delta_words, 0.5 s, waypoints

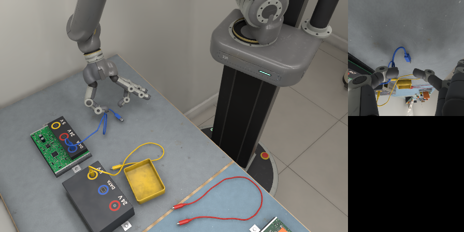R -202 796 688, 27 86 -43, 91 -8 41, 32, tips 0 -29 158, 30 125 157, 0 26 160, -30 119 162. Camera 1701, 1 77 63, 100 -1 0

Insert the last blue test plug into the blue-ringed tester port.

R right 6 down 27 away 2 tipnear 1 ccw 10 tipleft 2 close 1t500500500i500500500m500500500r500505494
